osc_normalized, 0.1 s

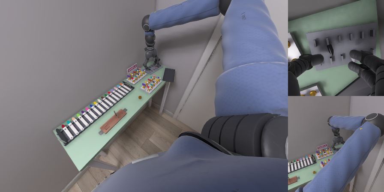R 832 -444 47, 5 -14 -99, 11 -98 15, 56, tips 0 -39 167, 15 40 171, -15 40 171. Base. Camera 127 -39 575, 58 -27 -77, -42 -91 0

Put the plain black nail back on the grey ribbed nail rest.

[-0.096, -0.038, 0.022, -0.002, 0.008, -0.128, 0.02, 0.000, 0.000, 0.000, 0.000, 0.013, 0.006, 0.000, 0.016, 0.006, 0.000, 0.000, 0.000]
